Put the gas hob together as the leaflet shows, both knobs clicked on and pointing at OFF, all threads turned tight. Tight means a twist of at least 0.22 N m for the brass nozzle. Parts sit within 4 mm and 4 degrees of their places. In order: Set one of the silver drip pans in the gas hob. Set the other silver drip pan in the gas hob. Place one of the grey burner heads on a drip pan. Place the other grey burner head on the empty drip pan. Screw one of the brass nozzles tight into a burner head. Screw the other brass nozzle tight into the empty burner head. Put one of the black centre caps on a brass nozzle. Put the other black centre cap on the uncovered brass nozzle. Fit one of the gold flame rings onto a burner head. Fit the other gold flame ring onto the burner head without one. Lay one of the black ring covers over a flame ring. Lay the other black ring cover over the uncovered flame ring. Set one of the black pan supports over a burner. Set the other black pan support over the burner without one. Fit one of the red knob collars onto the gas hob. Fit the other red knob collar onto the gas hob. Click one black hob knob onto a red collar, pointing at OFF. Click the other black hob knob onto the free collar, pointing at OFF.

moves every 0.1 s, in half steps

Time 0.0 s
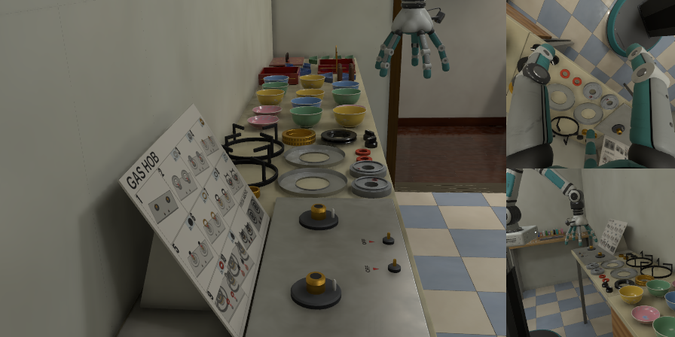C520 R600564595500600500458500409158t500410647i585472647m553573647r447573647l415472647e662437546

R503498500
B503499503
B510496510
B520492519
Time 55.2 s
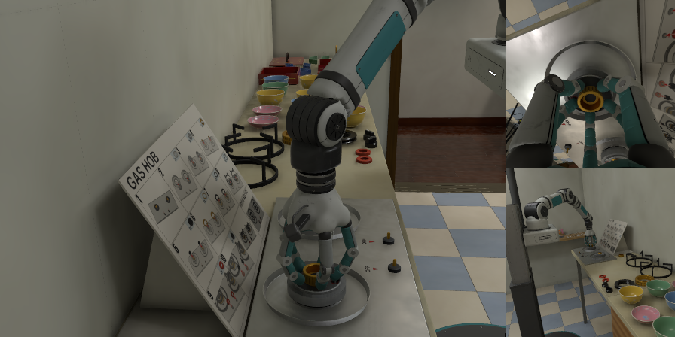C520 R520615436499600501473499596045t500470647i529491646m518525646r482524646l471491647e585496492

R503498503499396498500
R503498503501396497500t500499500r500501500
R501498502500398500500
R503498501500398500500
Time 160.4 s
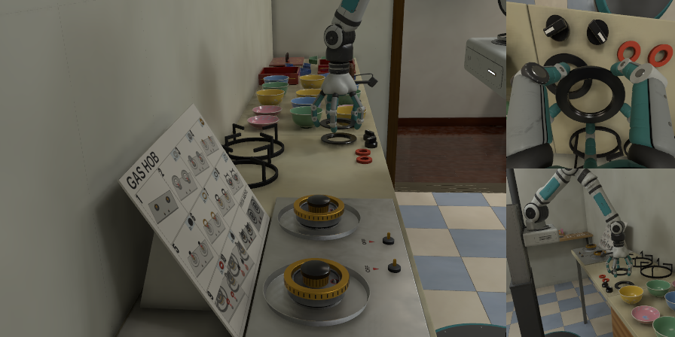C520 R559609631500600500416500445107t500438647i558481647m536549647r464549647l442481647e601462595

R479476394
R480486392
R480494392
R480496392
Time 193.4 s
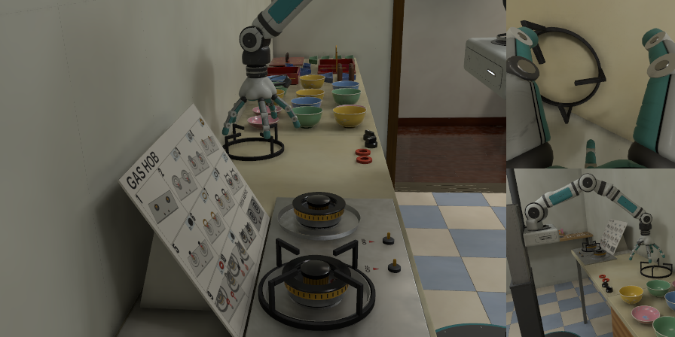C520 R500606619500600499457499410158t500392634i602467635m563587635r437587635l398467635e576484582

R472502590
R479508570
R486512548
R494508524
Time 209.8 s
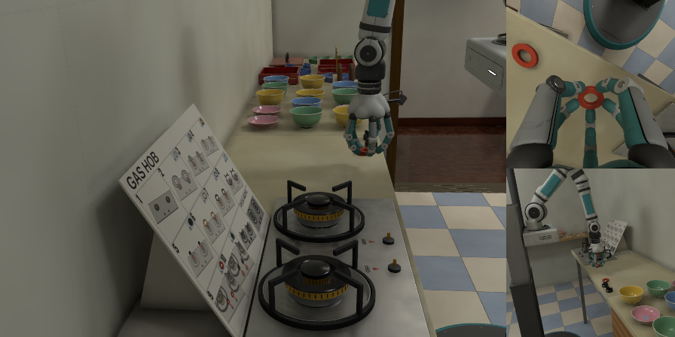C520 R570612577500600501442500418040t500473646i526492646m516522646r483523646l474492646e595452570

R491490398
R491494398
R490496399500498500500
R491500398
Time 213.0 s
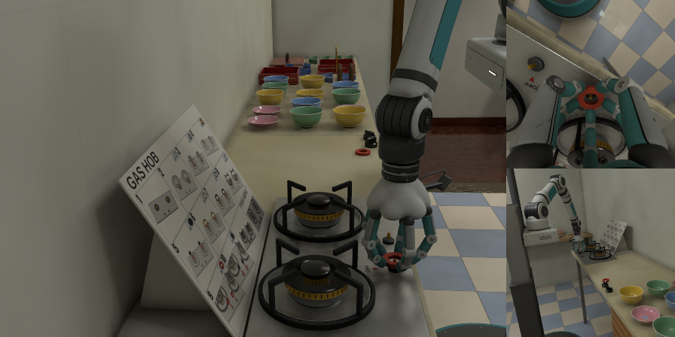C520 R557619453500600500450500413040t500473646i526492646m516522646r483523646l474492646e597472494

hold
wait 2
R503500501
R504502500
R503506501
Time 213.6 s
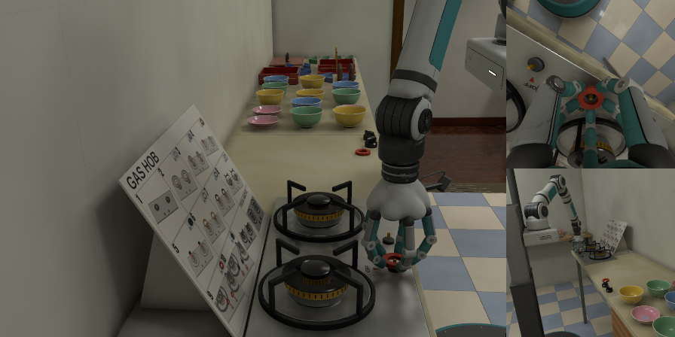C520 R557620453500600500450500413040t500473646i526492646m516522646r483523646l474492646e597473494

R503508503
R503510503
R503508501
R503506501
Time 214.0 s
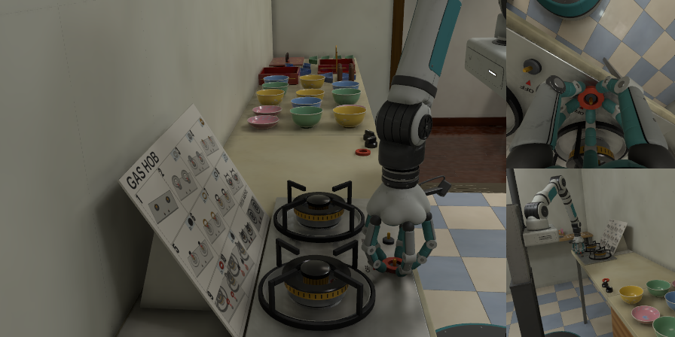C520 R557622453500600500450500413040t500473646i526492646m516523646r483523646l474492646e597474493

R501504502
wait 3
Rt500502499i498501499m498497499r503498499l502501499
Rt500499500i499500500m500499500r500499500l501500500
Ri501500500m500501500r500501500l499500500
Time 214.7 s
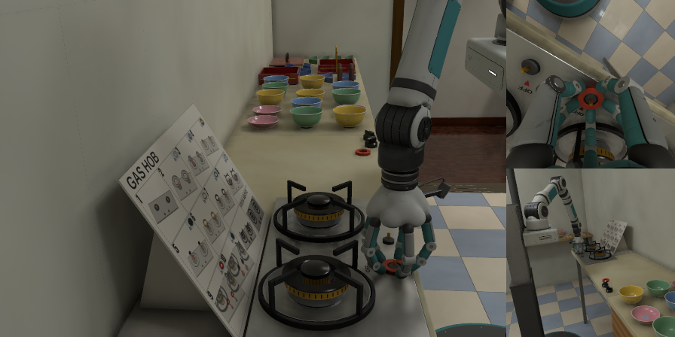C520 R557623453500600500450500413041t500472646i526491646m517523646r483523646l473491646e596475493

Rt500499500m500501500r499501500
Rt500499500i501500500m501501500l499500500
R503496501t500498500i502499500m501501500r499501500l499499500
R503480503t500494500i506498500m503505500r497504500l495498500
R504462509m503505500r497505500
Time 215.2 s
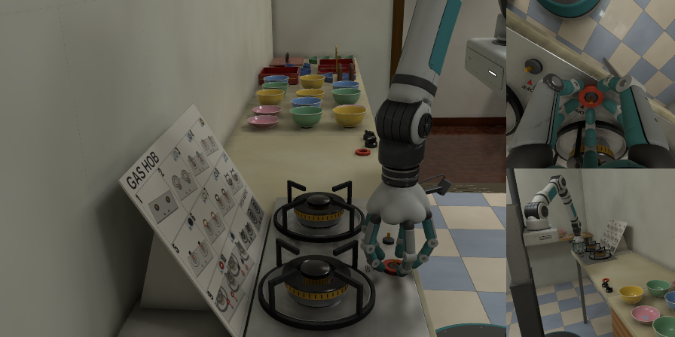C520 R557620453500600500450500413048t500468646i530490646m519526646r481526646l470490646e597474494

R506448532500502500500m502503500r498503500
R509446558500504500500l498499500
R510456582500504500500
R511472596500504500500l499500500
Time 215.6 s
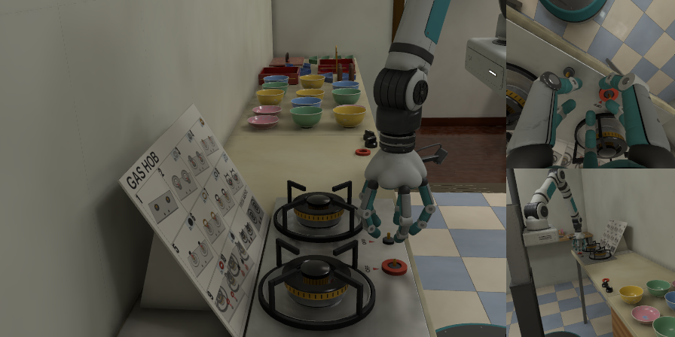C520 R558610467500600500448500415053t500465646i533489646m520528646r480528646l468489646e599462502

R513484602500506500500
R514490604502506499500
R514496606502504499500m500501500
R514498606500504500500
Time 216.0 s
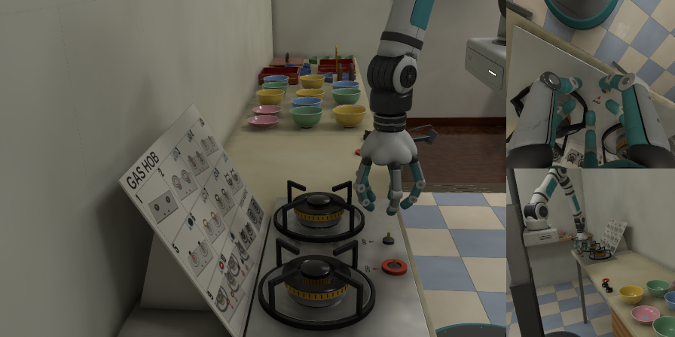C520 R561609491500600500445500417053t500465646i533489646m520528646r480528646l467489646e599455513

R514498606500506500500
R514498604502506499500
R514498604502506499500
R514498604
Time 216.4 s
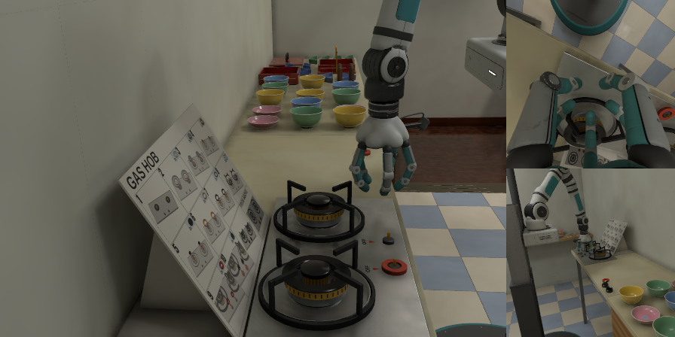C520 R563609514500600500441500419054t500465646i533489646m520529646r480528646l467489646e597451526

R514498606500504500500
R514498606500506500500
R514498606503506501500
R514500604503506501500
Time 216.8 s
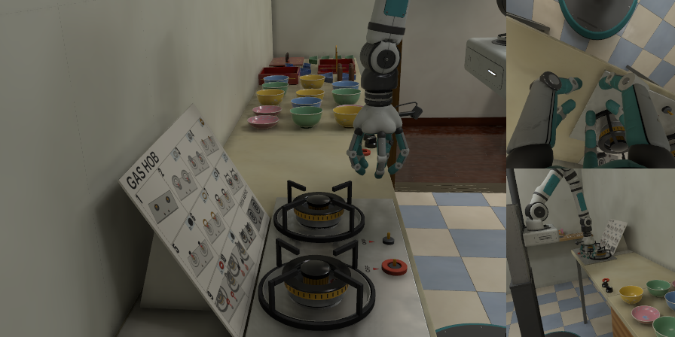C520 R566609537500600500438500422054t500465646i533489646m520529646r480528646l467489646e596449539

R514500604
R513498606502504499500
R513498606502506499500
R512498605500506500500
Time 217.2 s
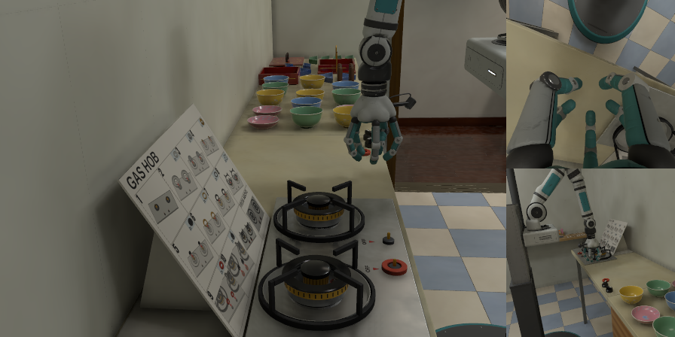C520 R569609560500600499435500424054t500465646i533489646m520529646r480528646l467489646e596448555

R514498604500506500500
R513498606502506499500
R513500606502504499500
R513500606502504499500
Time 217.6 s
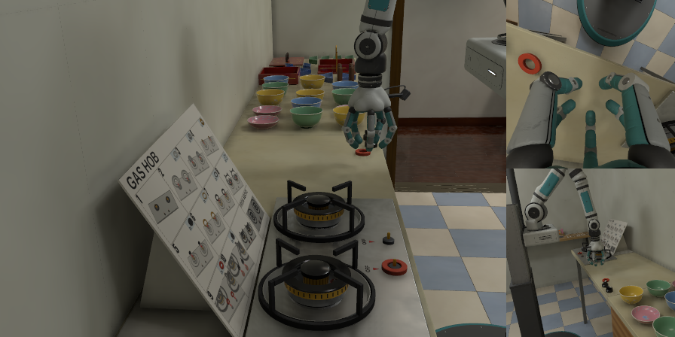C520 R571609583500600499432499426054t500465646i533489646m520529646r480528646l467489646e599449570

R513500606503506501500
R512500605503506501500
R512506600502504499500
R511514592502504499500
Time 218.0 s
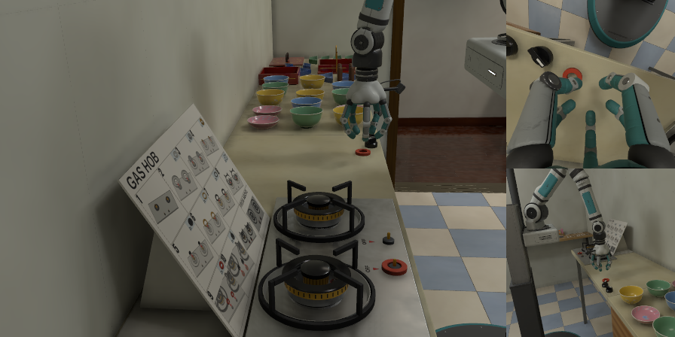C520 R574610606500600499429500429054t500465646i533489646m520529646r480528646l467489646e603452583

R509522569502504499500
R506526543
R503518518
R501508504
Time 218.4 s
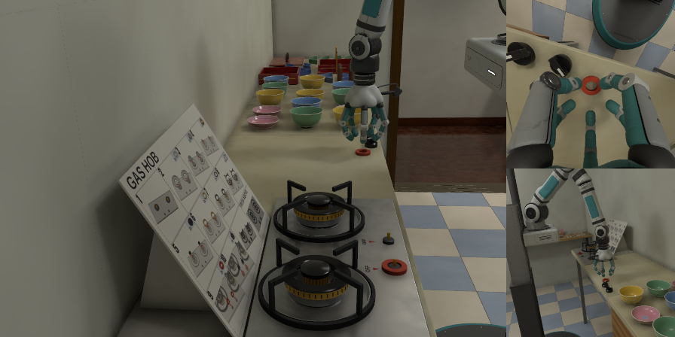C520 R575615614500600500429500430054t500465646i533489646m520529646r480528646l467489646e602457591

hold
hold
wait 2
R502500499
R502510499
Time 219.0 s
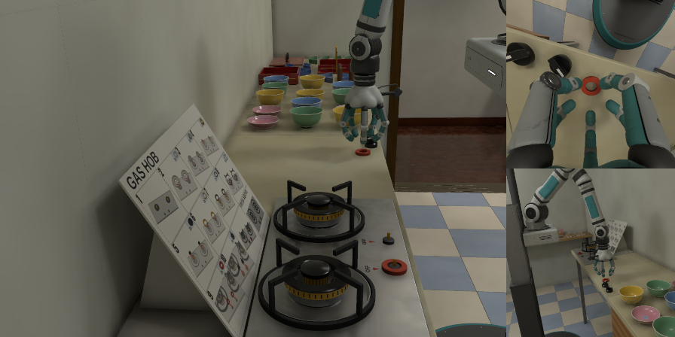C520 R575615614500600500428500430054t500465646i533489646m520529646r480528646l467489646e602457591

R503526497498502501500
R501538497
R502544499
R502536499t500503500i498501500m499498500r502498500l502501500
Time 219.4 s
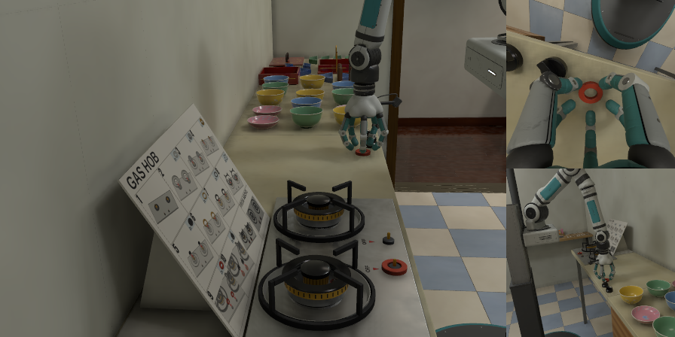C520 R575623614500600499428500431054t500465646i533489646m520529646r480528646l467489646e598463594

R502518499t500506500i494502500m497495500r504495500l506502500
R502504499t500509500i491503500m495492500r505493500l509503500
Rt500510500i490503500m494491500r506491500l510503500
R504504499500500500500t500502499i497501499m498497499r502497499l504501499
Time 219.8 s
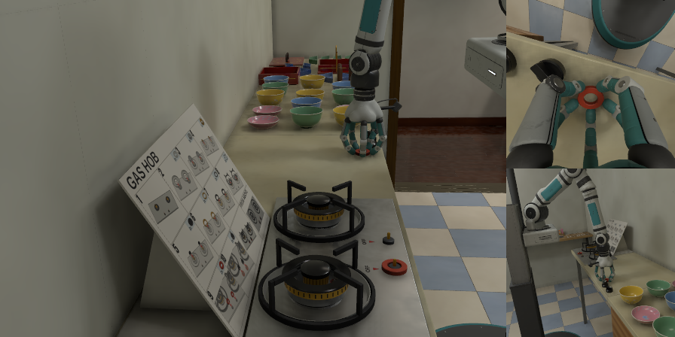C520 R575625614500600500428500431041t500473647i527491647m517523647r483523647l473491647e597465595

Rt500504498i494502497m496494497r504494497l506502497
hold
hold
Rr503495498
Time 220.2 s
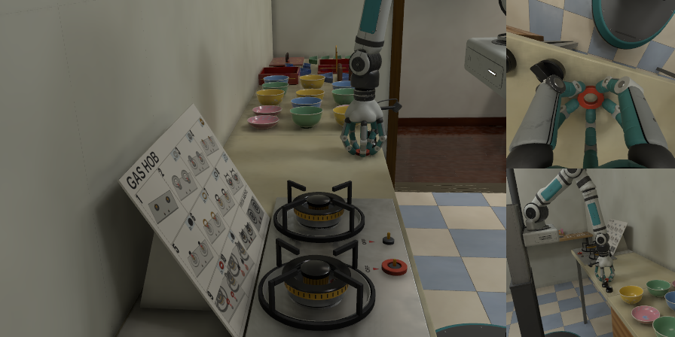C520 R575625614500600500428500431039t500473646i526491646m516523646r484522646l473491646e597465595

R502494493
R501478485
R497466465
R496464433
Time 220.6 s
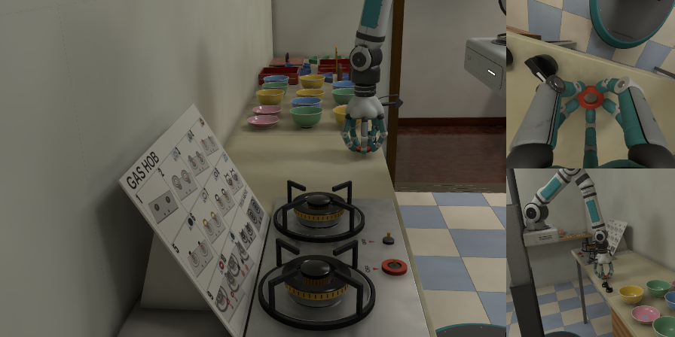C520 R574621608500600500428500431039t500473646i526491646m516523646r484522646l473491646e597462591

R493472408
R491480398
R490486395
R490490395
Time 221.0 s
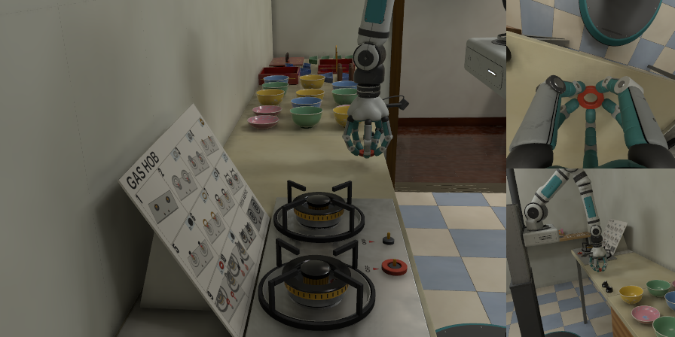C520 R572617586500600500428500431039t500473646i526491646m516523646r484522646l473491646e594456577

R491490397
R491490397
R490492395
R490492395
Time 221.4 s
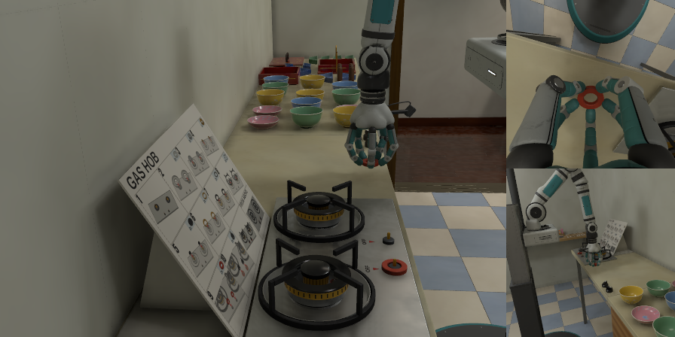C520 R569615562500600500428500431039t500473646i526491646m516523646r484522646l473491646e591453561

R491490397
R491490397
R489490397
R488490395
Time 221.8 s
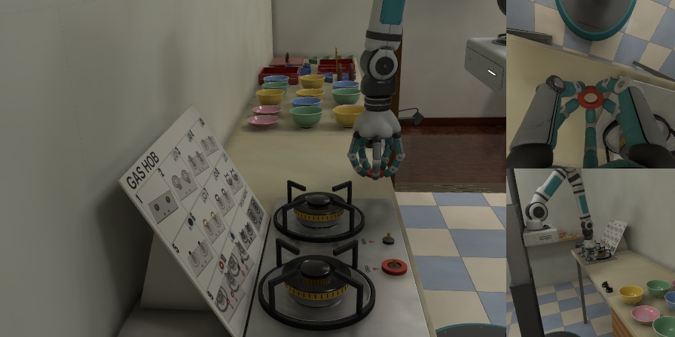C520 R567613539500600500428500431039t500473646i526491646m516523646r484522646l473491646e591452544

R488490395
R489492397
R489492397
R489490397
